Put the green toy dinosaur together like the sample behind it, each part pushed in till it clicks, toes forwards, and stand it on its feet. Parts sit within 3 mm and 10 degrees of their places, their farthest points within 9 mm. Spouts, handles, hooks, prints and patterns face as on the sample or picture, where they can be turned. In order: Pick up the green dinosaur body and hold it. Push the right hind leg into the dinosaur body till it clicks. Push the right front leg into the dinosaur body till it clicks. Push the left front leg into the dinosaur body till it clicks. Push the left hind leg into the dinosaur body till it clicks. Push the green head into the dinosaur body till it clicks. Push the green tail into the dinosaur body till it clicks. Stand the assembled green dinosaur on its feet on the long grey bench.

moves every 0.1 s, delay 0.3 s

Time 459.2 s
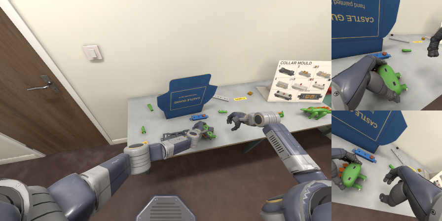C549 R600651351498600498500502600036t515521624i523572625m506572625r490540566l478539559e613603248 L569673355569571511511505401095t517511623i521399626m504403627r488401623l472403606e473611287 E500549

L499464498
L499464499e491494510
L499472500t501470504i499511502m501513499r500505501
L499481499
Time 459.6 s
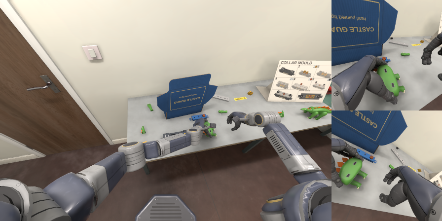C549 R600651350498600498500502600036t515521624i523572625m506572625r490540566l478539559e613603248 L569663355569572512511505401094t511511623i521402626m504402627r488400623l472403606e468612289 E500549

L499490499t503470504r499505501
hold
L499498499
Lt502470504
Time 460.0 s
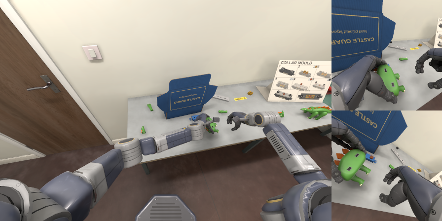C549 R600651350498600498500502600036t515521624i523572625m506572625r490540566l478539559e612603248 L569652355568572512511506401094t511510623i521401626m505401627r488399623l472403606e464610292 E500549

hold
Rt500497501i500505501m500502501r500500501
Rt500487502i500516502m500510502r500498512l501499504
Rt500475501i498527501m499522502r498512541l501501526
